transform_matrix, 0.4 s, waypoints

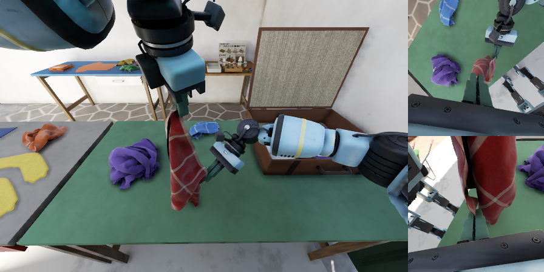R 424 -10 965, -43 67 -61, 84 54 -1, 2. L 418 45 1234, 30 0 -95, -82 -51 -26, 3. Base. Head 0 41. Camera 169 0 1377, 75 0 -66, 0 -100 0
right matrix: -0.323 0.842 -0.431 0.424 0.512 0.539 0.669 -0.010 0.796 -0.005 -0.606 0.965; gripper: 0.002
left matrix: 0.486 -0.821 0.301 0.418 -0.860 -0.510 -0.001 0.045 0.154 -0.259 -0.954 1.234; gripper: 0.003
base: 0.000 0.000 0.000
head: -0.001 0.722

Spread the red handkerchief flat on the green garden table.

right matrix: -0.322 0.843 -0.431 0.424 0.512 0.538 0.670 -0.010 0.796 -0.005 -0.605 0.965; gripper: 0.000
left gripper: 0.006
head: -0.001 0.724
